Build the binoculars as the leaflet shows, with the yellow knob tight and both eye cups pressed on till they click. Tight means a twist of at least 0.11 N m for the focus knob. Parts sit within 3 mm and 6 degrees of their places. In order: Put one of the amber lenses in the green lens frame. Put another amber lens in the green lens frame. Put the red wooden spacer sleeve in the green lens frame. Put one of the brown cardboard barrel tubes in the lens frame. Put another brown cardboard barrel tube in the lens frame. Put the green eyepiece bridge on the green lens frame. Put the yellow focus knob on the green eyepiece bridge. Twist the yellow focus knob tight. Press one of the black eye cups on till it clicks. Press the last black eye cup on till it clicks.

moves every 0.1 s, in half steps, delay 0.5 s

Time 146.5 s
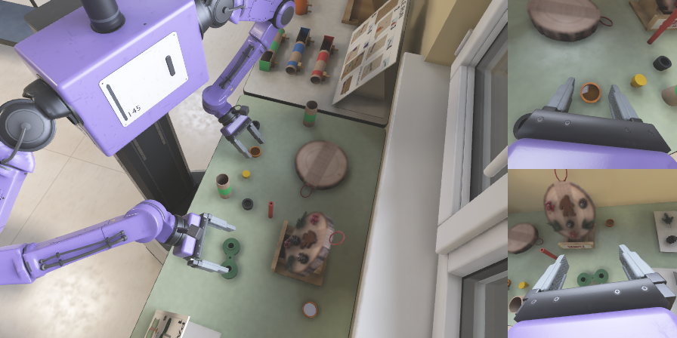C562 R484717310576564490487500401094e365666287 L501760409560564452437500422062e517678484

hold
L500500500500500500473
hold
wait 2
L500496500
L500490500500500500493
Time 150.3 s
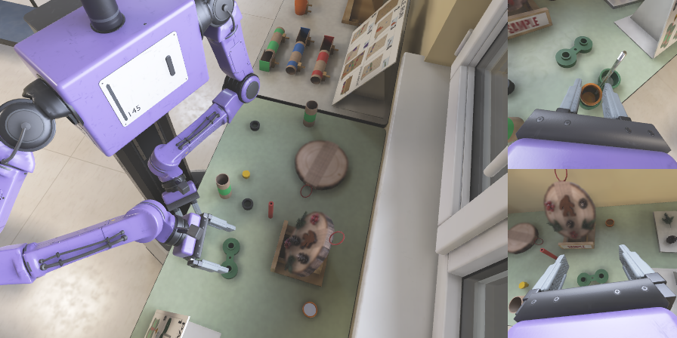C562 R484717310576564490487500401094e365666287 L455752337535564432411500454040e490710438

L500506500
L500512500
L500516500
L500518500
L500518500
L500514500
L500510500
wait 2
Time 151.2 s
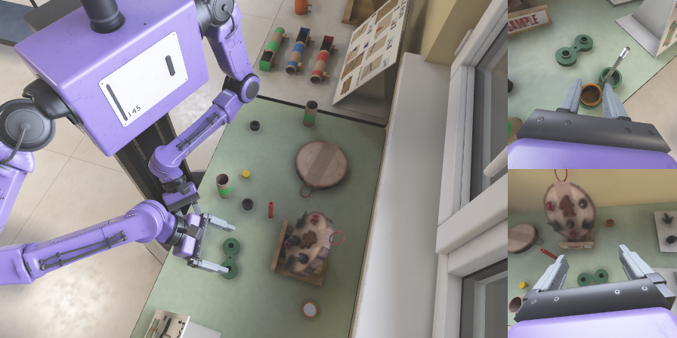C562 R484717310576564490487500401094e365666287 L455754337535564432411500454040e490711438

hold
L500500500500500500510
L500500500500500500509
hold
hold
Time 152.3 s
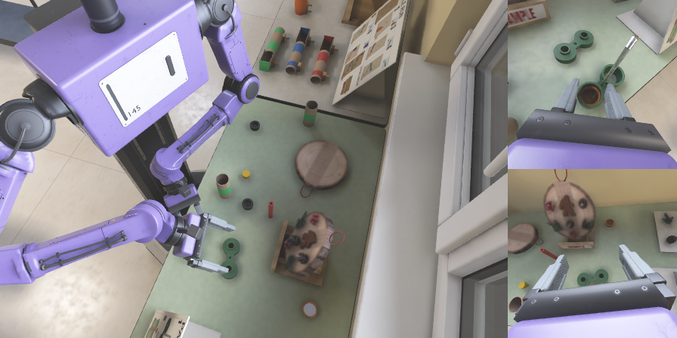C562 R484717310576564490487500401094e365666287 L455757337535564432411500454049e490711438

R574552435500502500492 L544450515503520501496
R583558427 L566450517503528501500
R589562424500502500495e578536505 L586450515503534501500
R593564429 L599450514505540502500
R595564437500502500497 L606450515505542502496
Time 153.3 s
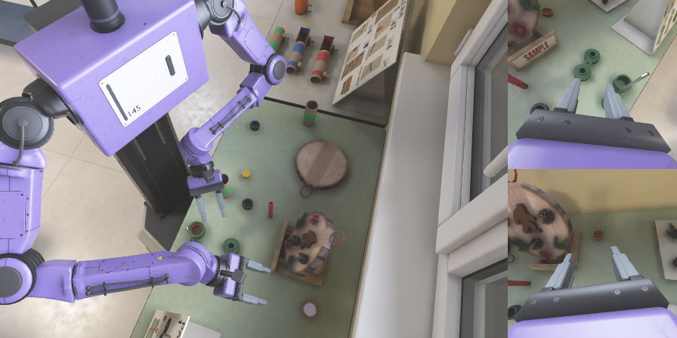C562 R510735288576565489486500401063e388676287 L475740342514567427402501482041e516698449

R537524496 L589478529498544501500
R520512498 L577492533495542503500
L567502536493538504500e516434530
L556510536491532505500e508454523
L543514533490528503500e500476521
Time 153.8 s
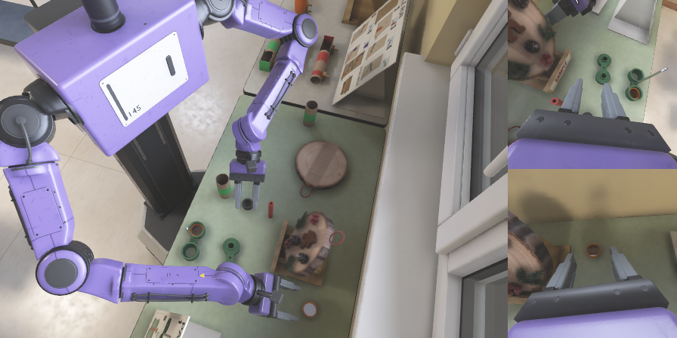C562 R528748282575565489485500401063e409680292 L498731346489570430401501516037e535674460

R500500500 L529512525492522502500
L519510519495516503500
hold
hold
hold
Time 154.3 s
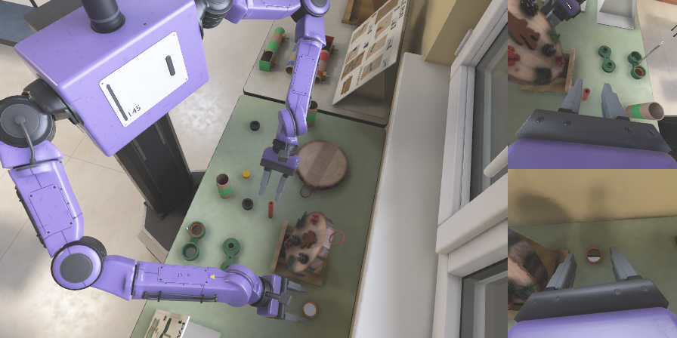C562 R531749282576565489485500401063e412681294 L511731353469566432409500542037e538660466

hold
R504506500
R509514500
R517526498
R523536497
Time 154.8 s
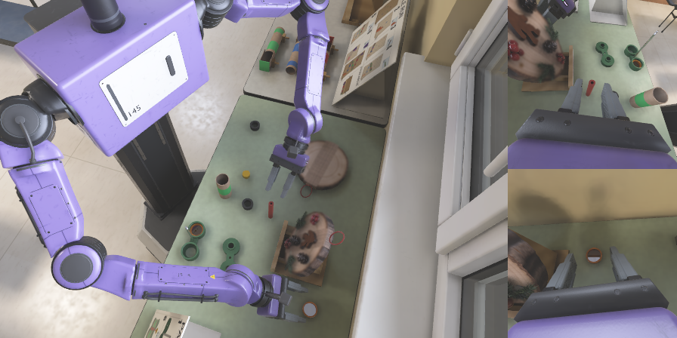C562 R531749282576565489485500401063e412681294 L514732355463564433412500548037e538660468

R527542499
R527542499
R524538498
R520530496
R514520497
R510514497
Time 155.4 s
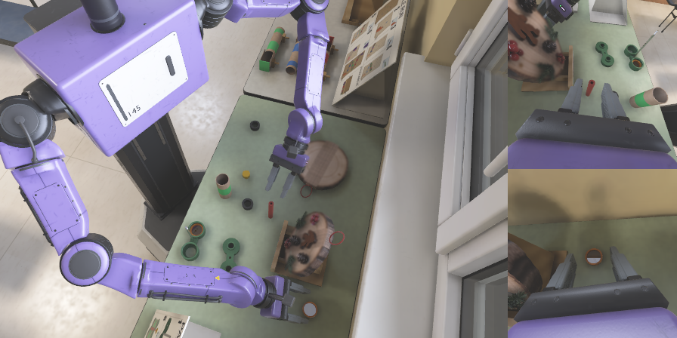C562 R534754282576564489485500401063e419682298 L514732355463564433412500548037e538660468

hold
hold
hold
hold
R500500500499500498472
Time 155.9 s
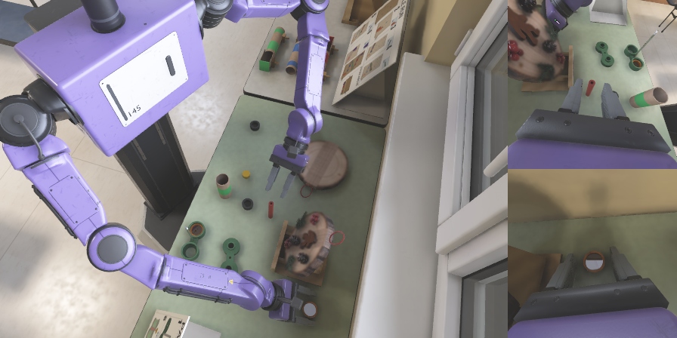C562 R538761281576564489485500401063e427681303 L514732355463564433412500548037e538660468

hold
hold
R499500498500500500500
R500498500
R496494500500500500493
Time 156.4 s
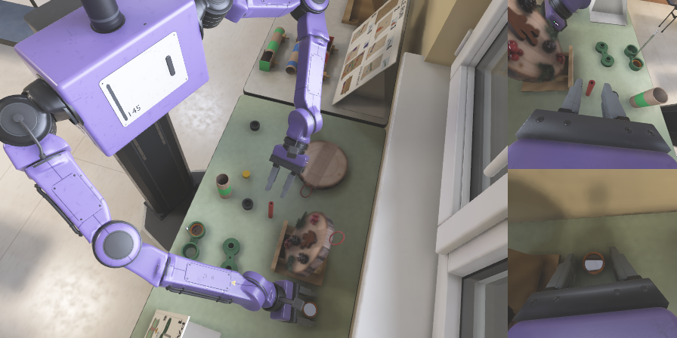C562 R539762281576564489485500401063e428681304 L514732355463564433412500548037e538660468

R490488503
R474478507500496500500
R457466510500494500504
R435452515500492500500
R416442521502490499500
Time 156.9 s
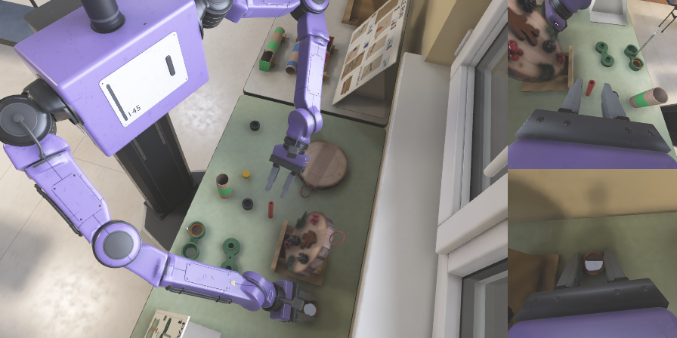C562 R539761281576564488485500401040e428681304 L514732355463564433412500548037e538660468

R398438526502486499500
R387436527502484499500
R380440531500484500500
R378440532501482502500
R379440534501482502500
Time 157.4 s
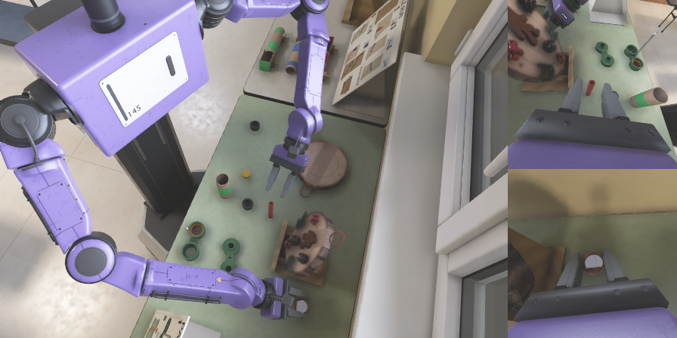C562 R531755283576564491488499401040e417682297 L514732355463564433412500548037e538660468

R379438534503482501500
R379440534503484501500
R378440532503484501500e389426501
R379442534500482500500
R382446534500482500500
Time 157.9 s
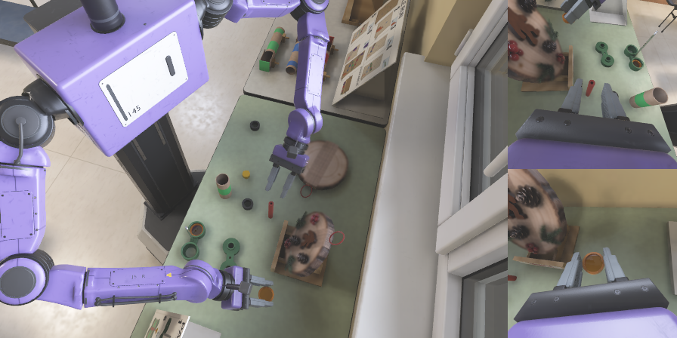C562 R504740289577564500500499400040e384671285 L514732355463564433412500548037e538660468

R391462539500478500500
R402484546503476501500
R419512556503470501500
R432540564502464499500
R445568571502458499500
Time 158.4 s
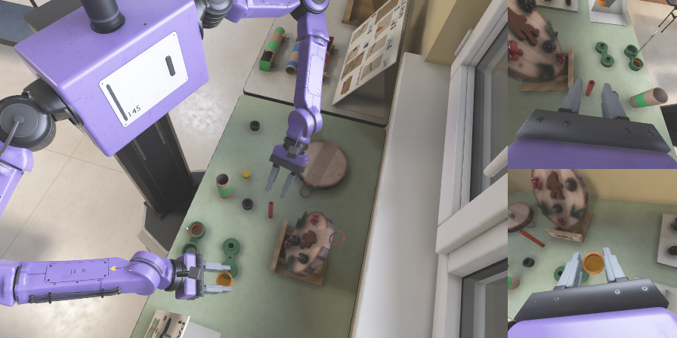C562 R478727296576564509512499401040e360655285 L514732355463564433412500548037e538660468

R454588575500456500500
R462596573500458500500
R467592566500462500500
R472578554500470500500
R479562541500476500500
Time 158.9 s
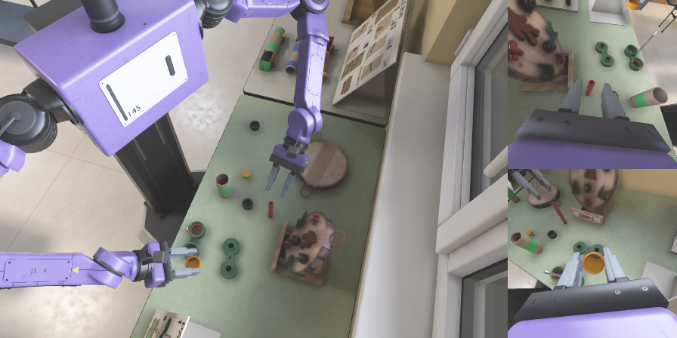C562 R461728307573564524532499405040e350648289 L514732356463564433412500548037e538660468

R487542526
R493528513498492501500
hold
hold
hold
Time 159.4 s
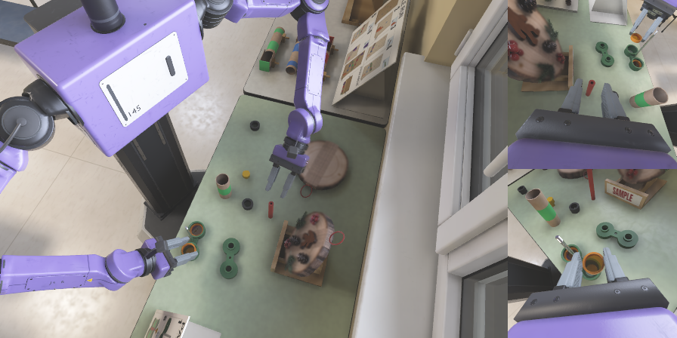C562 R454747321563564544557500418040e356656288 L514732355463564433412500548037e538660468

hold
hold
hold
hold
R500502500
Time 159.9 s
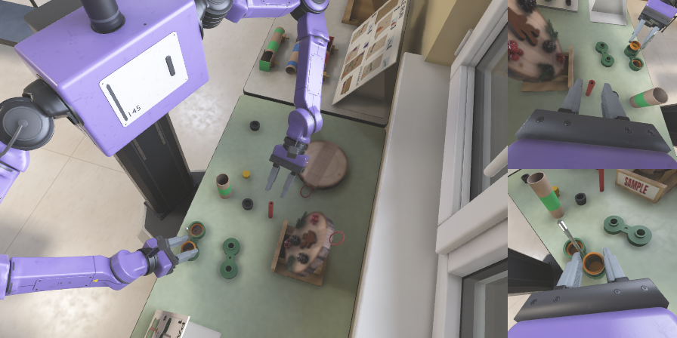C562 R453752324561564546561500421040e358660288 L514732355463564433412500548037e538660468

R500506500
R500512500
R499516498
R499518498
R500518500
R500514500
R500510500
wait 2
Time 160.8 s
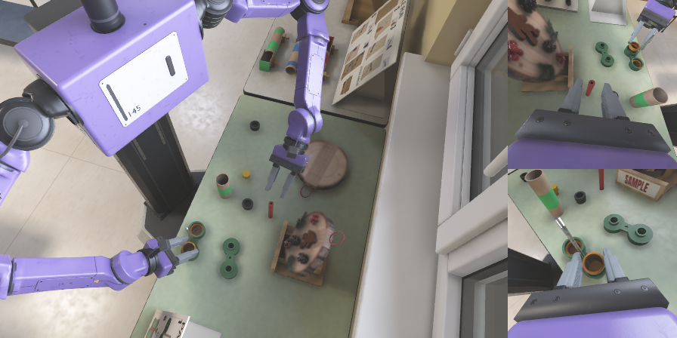C562 R453754324561564546561500421040e359662288 L514732355463564433412500548037e538660468

hold
R500500500502498499510
R500500500502498499509
hold
hold
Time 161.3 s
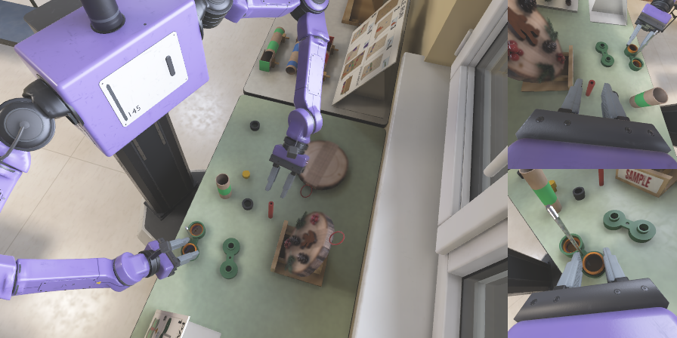C562 R453757324561564546561500421040e359663288 L514732355463564433412500548037e538660468

hold
R497496499 L499506498
R495488498 L496514493
R490476494 L491526487
R484464491500500500504 L488536482
R474446487502496499500 L486542478
R465434482503494496507 L488542477
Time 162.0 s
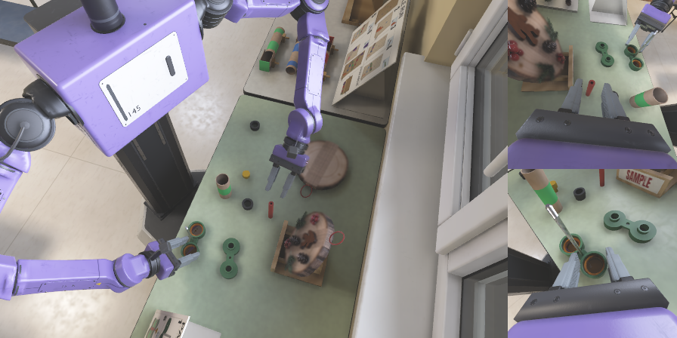C562 R453757324561564547561500421049e359663288 L514732355463564433412500548037e538660468

R455424479505492493500 L489538479
R447420479507490492504 L491532484
R450424479507490492500 L493522488
R456434483506490494500 L495514491
R468452488506492494500
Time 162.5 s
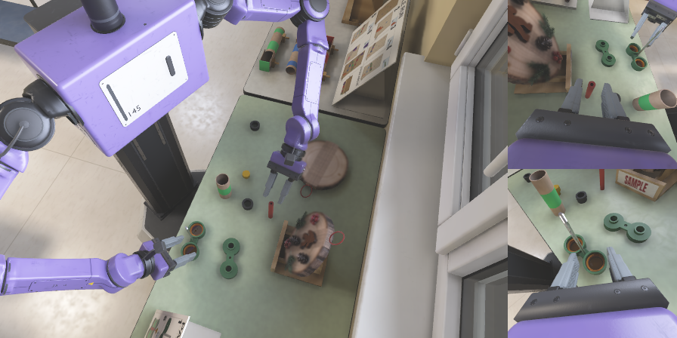C562 R449749322560564548562500422058e354656289 L512739352463564433412500548037e538665462

R476468490
R486482496 L500502500
R495492498502498499500
hold
hold
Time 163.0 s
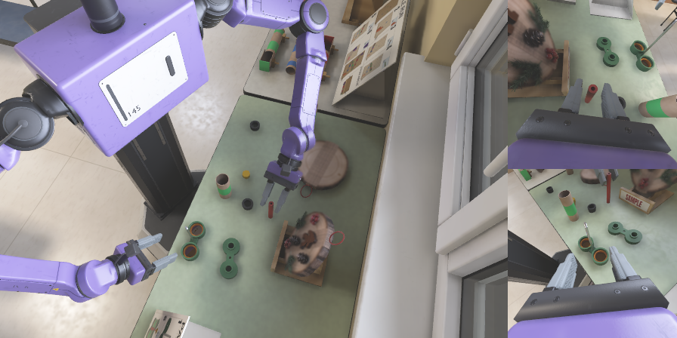C562 R439734317560559554567500426062e343644294 L510745349463564433412500548037e538668458

hold
L500500500500500500473
hold
hold
hold
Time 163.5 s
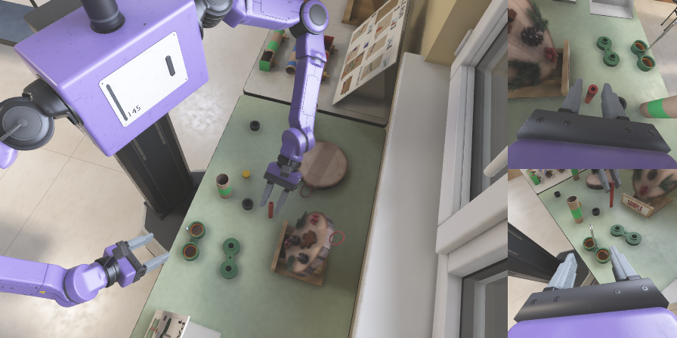C562 R436731317560557556568500427062e342642295 L510745349463564433412500548037e538668458

L500496500
L500490500500500500495
L497478499
L488468495
L472456490500502500500
L453446485
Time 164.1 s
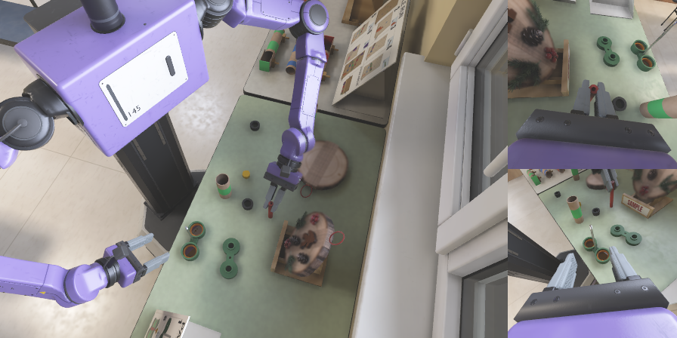C562 R436731317560557556568500427062e342643295 L510745349463564433412500548014e538668458

L433438477
L413436470500502500500
L399436464500504500500e503514464
L390436462e498528455
L387438459500504500500e495538448
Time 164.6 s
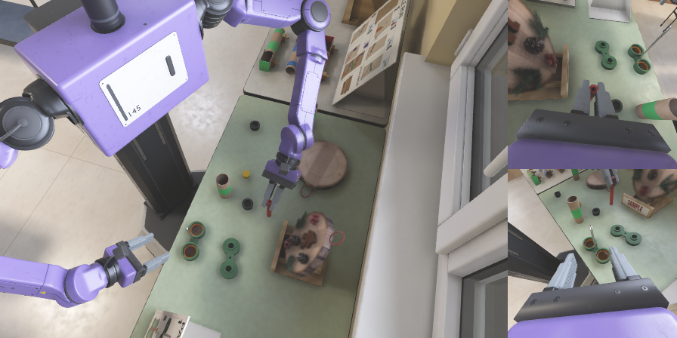C562 R436731317560557556568500427062e342643295 L507739348463564433413500548014e540665458

L387438459e493536433
L387438459498502501500e490536423
L385438460498502501500e487532414
L390442462498504501500e483530409
L399450466
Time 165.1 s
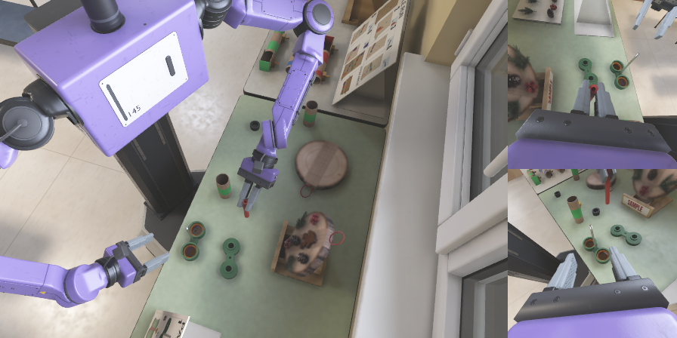C562 R436731317560557556568500427062e342643295 L489727342462565434414500550014e540666452

L417464472
R500498500 L436476478500502500500
L458488486
L476498493
hold
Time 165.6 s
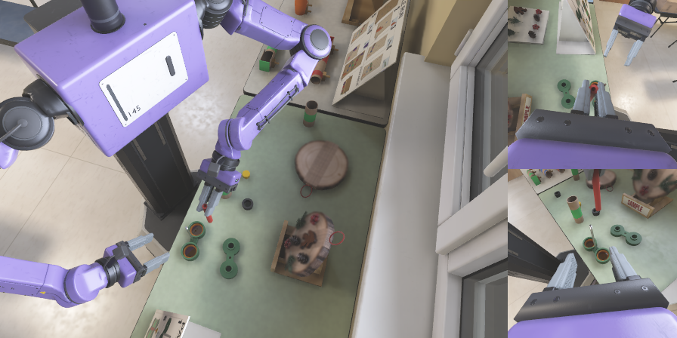C562 R436731317560557556568500427062e342643295 L462712332460564435415500553014e537675431

hold
L500502500
hold
hold
hold
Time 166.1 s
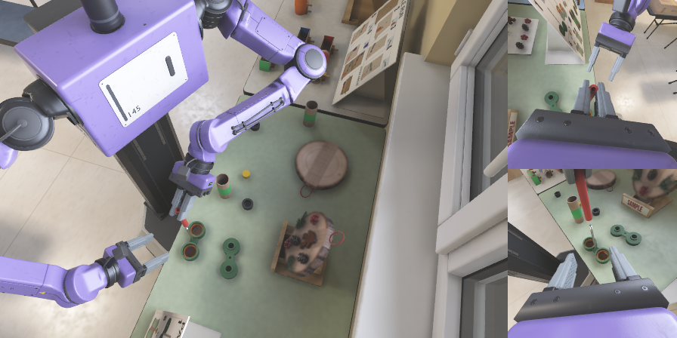C562 R436731317560557556568500427062e342642295 L451709329459564435415500553014e534677422

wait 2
L500496500
L502494499
L501494497500498500500
L501496497
L501498497
hold
L502502499
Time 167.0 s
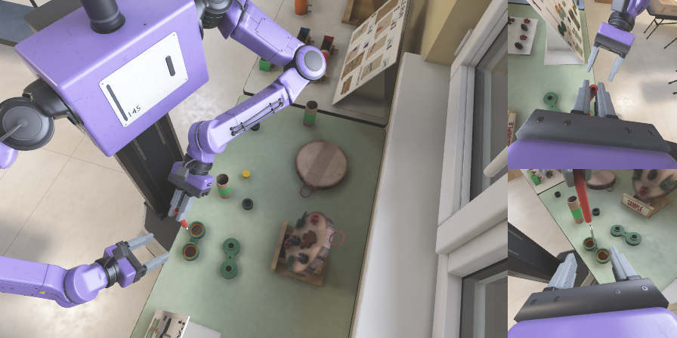C562 R436731317560557556568500427062e342642295 L451709329459564435415500553014e534677422

L500506500
hold
hold
hold
hold
hold
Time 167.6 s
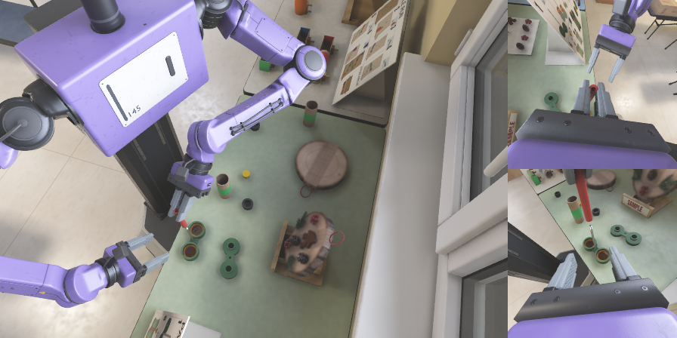C562 R436731317560557556568500427062e342642295 L451708328460564435415500553014e534676422

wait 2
L500496500500498500500
L502494499
hold
L502496499
hold
L500500500500498500500
L500504500
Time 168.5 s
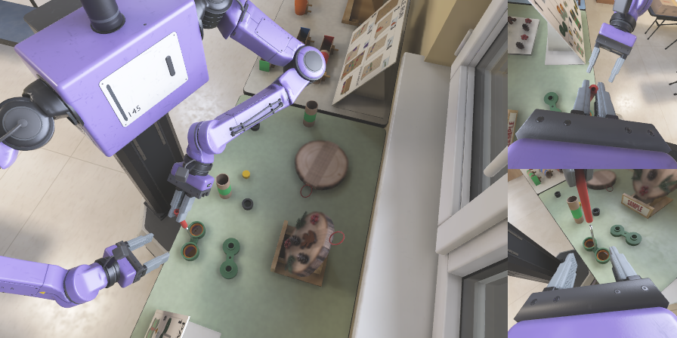C562 R436731317560557556568500427062e342642295 L451709328460564435415500552014e534677422

L500506500
hold
hold
hold
hold
hold
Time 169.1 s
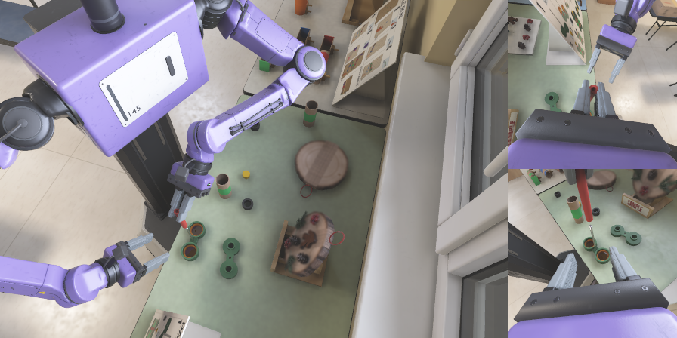C562 R436731317560557556568500427062e342642295 L451708328461564434414500551014e534677422

hold
hold
L500496500
L500494500
L499494498500502500500
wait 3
L500504500
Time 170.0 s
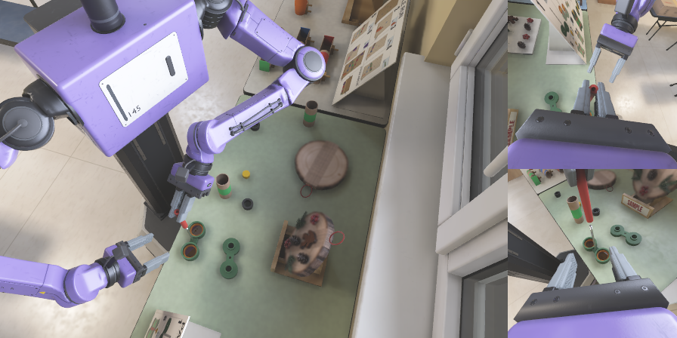C562 R436731317560557556568500427062e342642295 L451708328461564434414500551014e534677422

L500506500
hold
hold
hold
hold
hold
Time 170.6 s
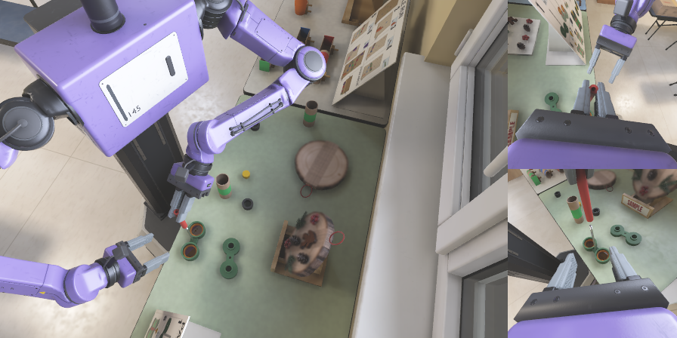C562 R436731317560557556568500427062e342642295 L451708328460564435415500552014e534677422

hold
hold
L501502502
L500502504
L500504504499502498500
L498504505
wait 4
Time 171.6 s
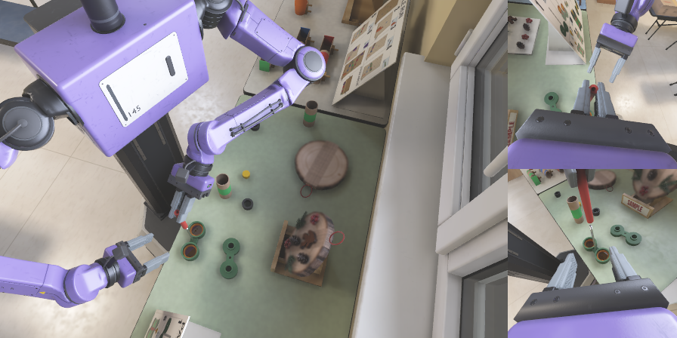C562 R436731317560557556568500427062e342642295 L451709328460564435415500552014e534677422

hold
L500502500
L500504500
L500510500
L500514500501500502500
L501520502
L501522502
L500520500
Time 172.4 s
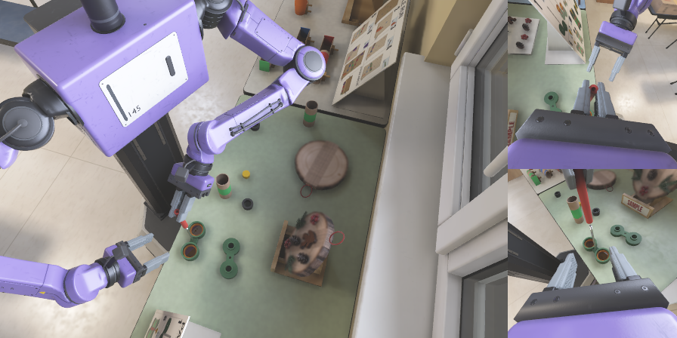C562 R436731317560557556568500427062e342642295 L451710328460564435415501553014e534677422

L500514500
L500508500
Le495510507
hold
hold
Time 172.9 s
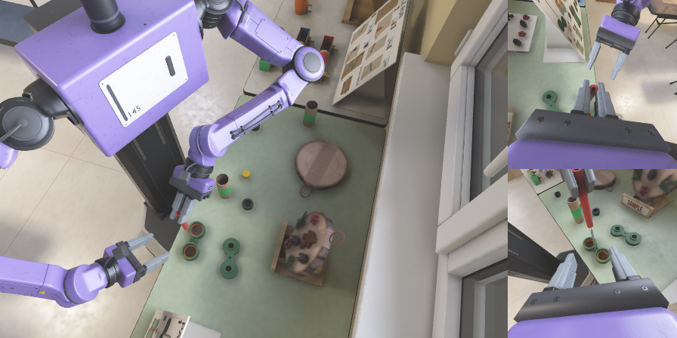C562 R436731317560557556568500427062e342642295 L451714328460564435415500553014e533678423

hold
L500506500
L500516500
L500532500
R500500500 L500546500
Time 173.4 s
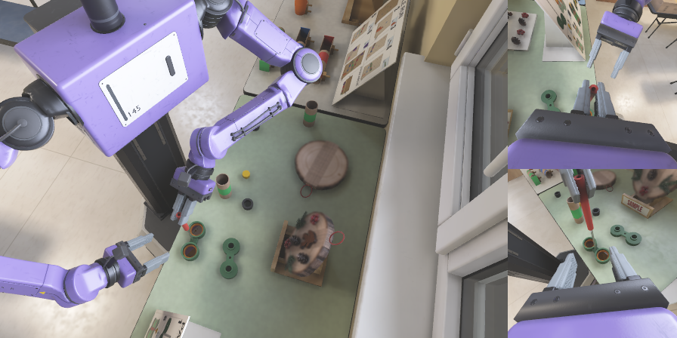C562 R436731317560557556568500427062e342642295 L451715328460564435415500553014e532680424

L500560500
L500570500
L501576502
L501576502
L501570502
L500560500
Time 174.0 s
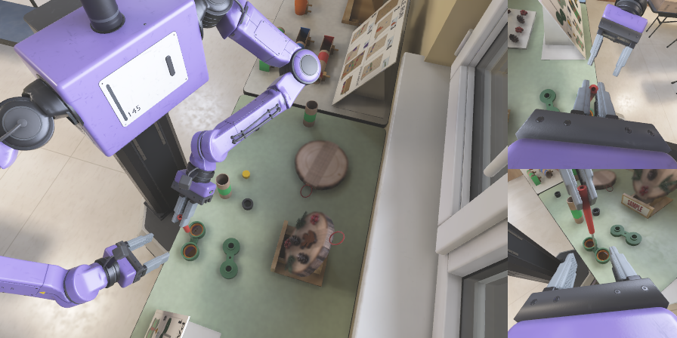C562 R436731317560557556568500427062e342642295 L451720328460564435415500553014e531682425

L500546500
L498532501
L501518502
hold
hold
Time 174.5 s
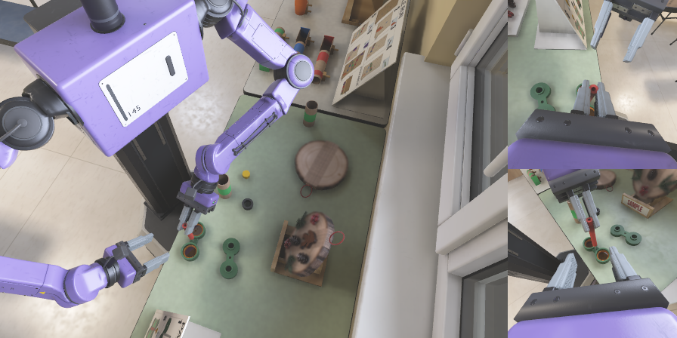C562 R436731317560557556568500427062e342642295 L451737328460564435415500553014e527688427

L500500500
hold
L500500500500498500513
hold
hold
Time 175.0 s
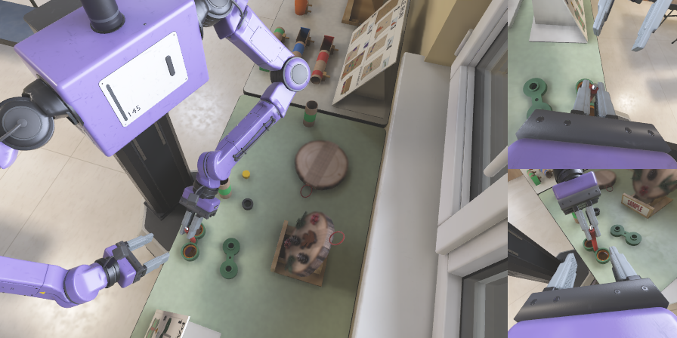C562 R436731317560557556568500427062e342642295 L451742328460564435415500553014e525689428

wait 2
L503496505
L506492511
L516486521
L526482531500498500503
L543478545500492500500e522484561
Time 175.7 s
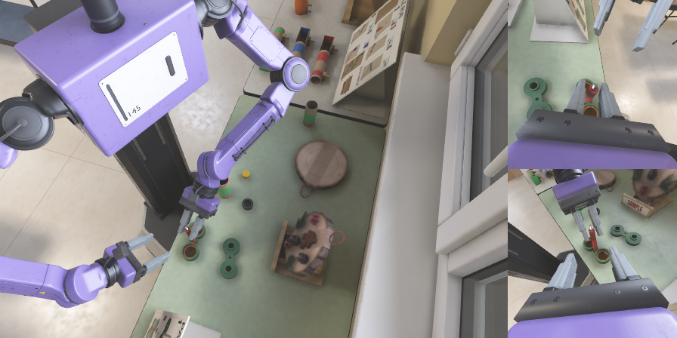C562 R436731317560557556568500427062e342642295 L451742328460564435415500552027e525690428

L559474554500488500505e522480579
L577476563500482500500
L594478567500478500504
L604482571502472499500
L613484573502470499504
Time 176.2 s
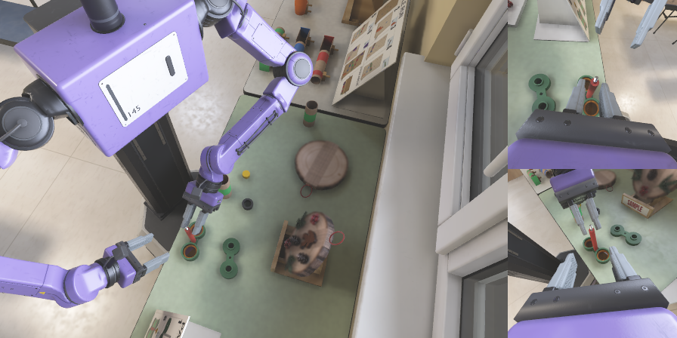C562 R436731316560557556568500427062e342642295 L454740332461564434414500551030e527688431

L615486574502468499500
L617486573502468499504
L617486573502466499500
L617484573502466499504
L618486575500468500500
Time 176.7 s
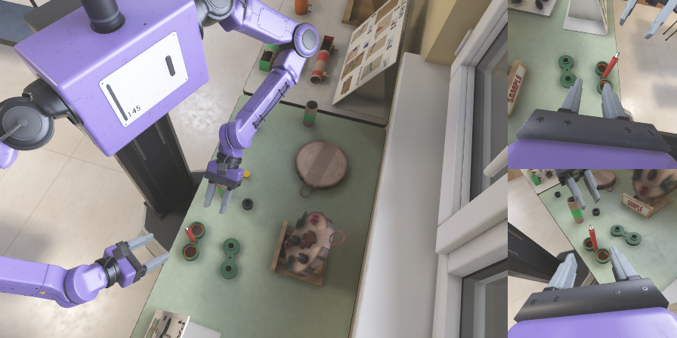C562 R436731317560557556568500427062e342642295 L473735346472565429407500537041e533681451

L618486575500468500505
L618486575502468499500
L616486576503468501504
L616484576503468501500
L615486577502468499503
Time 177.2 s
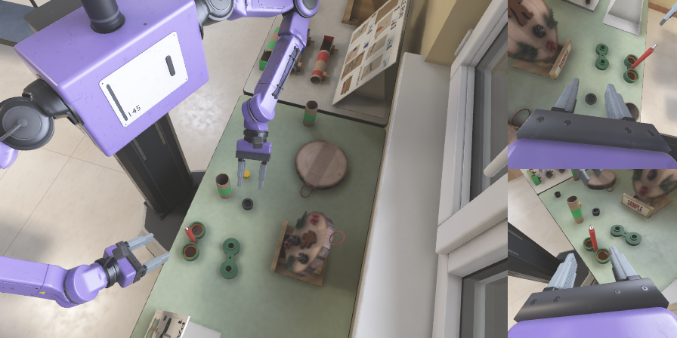C562 R436731317560557556568500427062e342642295 L501731364492566425401500511049e532662478

L608488578502466499500
L597490582500464500500e468440529
L579494587500462500500e466444530
L560500593500462500500
L536506599500458500500
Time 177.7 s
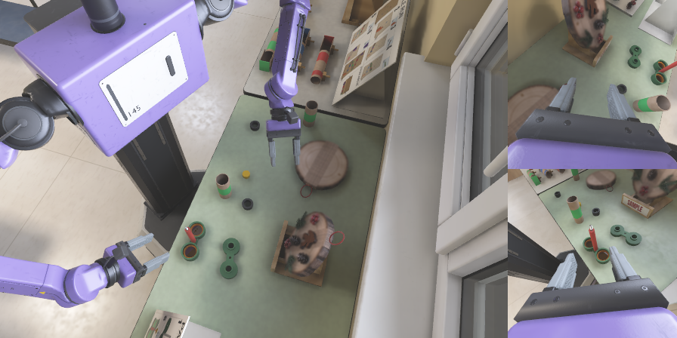C562 R436731317560557556568500427062e342642295 L524728378508567426401500489061e528648488

L520510603497456499500
L505512606497454499500
L499514607496454497500
L495514608498454496500e446482527
L496514609498454496500e452480521
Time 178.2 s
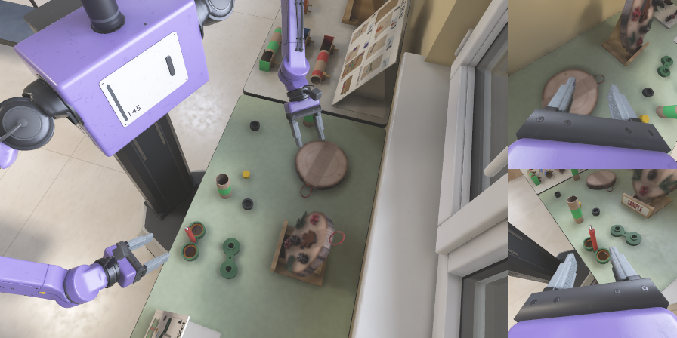C562 R436731317560557556568500427062e342642295 L543727399529567432408500460061e518633497

L496514609499454498500
L496514605499456498500
L495512591499462498500
L496510577499468498500
L497508557500476500500
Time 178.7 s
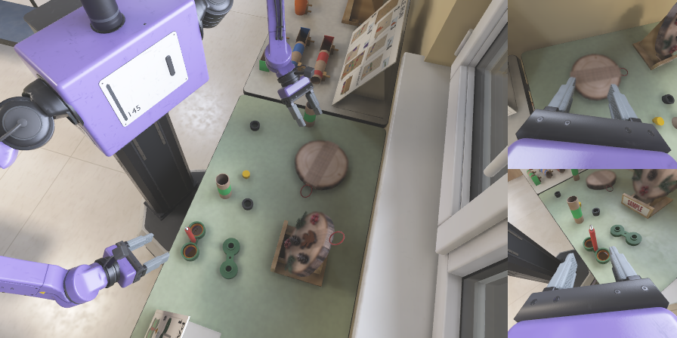C562 R436731317560557556568500427062e342642295 L544730423552565445427500431061e506629505

L499506539500484500500
L500504521
hold
hold
hold
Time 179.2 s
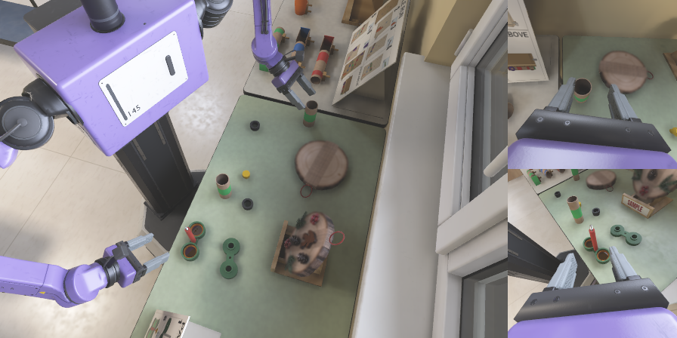C562 R436731317560557556568500427062e342642295 L543732442566564461449500414061e498626507

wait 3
L504506498
L507514496
L515526494
L519536489
L524540489500498500500
L523540488
